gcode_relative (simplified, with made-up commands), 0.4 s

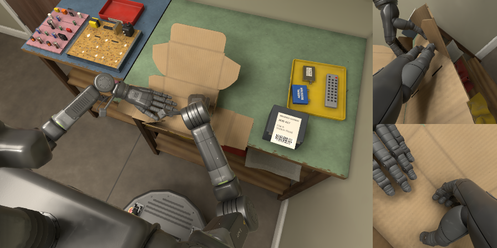R 479 -44 797, 0 -1 -100, 95 32 0, 66, tips 15 6 125, 21 87 125, 4 87 125, -13 88 122, -28 90 109. L 461 123 762, 23 -27 -93, 3 96 -27, 30, tips 56 -104 74, 27 -143 97, 4 -154 101, -18 -145 98, -39 -118 91. Base. Camera 88 -228 1621, 37 22 -90, 36 -93 -7

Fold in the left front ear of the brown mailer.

T1 G91 G1 X0.0 Y0.0 Z0.0 A0.0 B0.0 C0.0 S65.0
T2 G91 G1 X-2.4 Y-6.6 Z-0.8 A0.1 B-0.1 C0.0 S30.6
T2 M100 (thumb) 1.3 0.4 0.0
T2 M100 (middle) 0.0 1.6 2.0
T2 M100 (little) -0.3 -1.4 -1.3
